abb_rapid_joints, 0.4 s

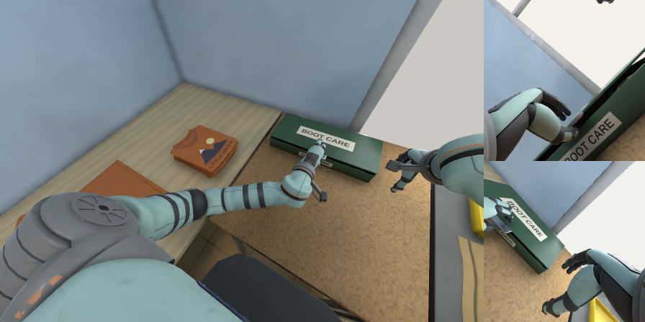R joints 58 46 -40 119 78 -120 104, 514 -144 152, 0 0 -100, 100 -2 0, 63, tips 13 1 105, 18 76 105, 3 77 105. L joints 35 19 -47 97 -31 -68 96, 581 45 67, 76 -2 -65, -65 1 -76, 22, tips 13 -22 105, 17 -56 106, 4 -56 105. Torso joints 214. Base. Camera 145 41 548, 48 36 -80, 51 -86 -8
T_ROB_R: MoveAbsJ [57.9,46.5,-39.7,118.8,78.4,-119.9,104.3], vmax, fine, tool0;
T_ROB_R: g_MoveTo 62.6;
T_ROB_R: Set_thumb [12.9,1.4,104.5];
T_ROB_R: Set_index [18.1,76.4,105.4];
T_ROB_R: Set_middle [3.0,76.8,105.3];
T_ROB_L: MoveAbsJ [34.7,18.6,-47.2,97.3,-30.5,-68.2,96.4], vmax, fine, tool0;
T_ROB_L: g_MoveTo 22.3;
T_ROB_L: Set_thumb [12.6,-21.5,104.7];
T_ROB_L: Set_index [17.5,-56.4,105.7];
T_ROB_L: Set_middle [3.6,-56.4,105.3];
Set_torso [214.1];
Set_base [0.0,0.0,0.0];

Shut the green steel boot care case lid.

T_ROB_R: g_MoveTo 63.1;
T_ROB_R: Set_thumb [13.0,1.4,104.6];
T_ROB_R: Set_index [18.1,76.5,105.4];
T_ROB_R: Set_middle [3.0,76.6,105.2];
T_ROB_L: MoveAbsJ [34.3,18.6,-47.7,96.2,-32.3,-67.5,97.6], vmax, fine, tool0;
T_ROB_L: g_MoveTo 21.5;
T_ROB_L: Set_thumb [12.6,-22.5,103.7];
T_ROB_L: Set_index [17.4,-56.6,105.7];
